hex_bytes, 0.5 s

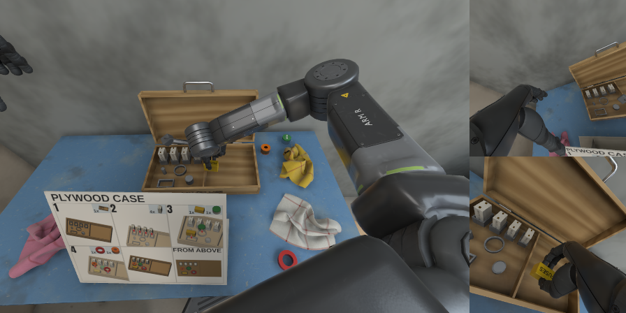R -83 531 406, 0 100 -10, 11 10 99, 21, tips 15 27 124, 24 64 125, 6 63 125, -10 43 56, -22 42 51. L -353 155 275, 0 100 0, 38 0 -93, 96, tips 15 12 123, 21 -106 124, 4 -106 125, -13 -107 122, -28 -104 102. Base. Head -22 50. Camera 650, 0 77 63, 100 -1 0

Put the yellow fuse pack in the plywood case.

CC370289F80B7E26F1EF38008008008008008008008008008008008008008008007FC801800800800800000800800800800800800800800800800800800800800800800800800800800
